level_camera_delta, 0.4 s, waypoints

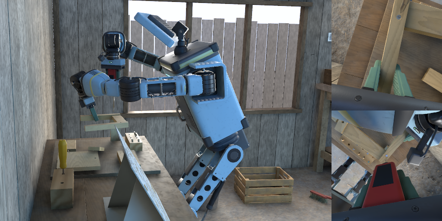R -253 292 2001, 2 100 4, -94 0 35, 42. L -339 466 1974, 34 93 12, 31 1 -95, 23. Base. Camera 1405, 0 21 98, 100 -2 0

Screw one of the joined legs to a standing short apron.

R499504500500502501488 L501501501499500500486 B500500500
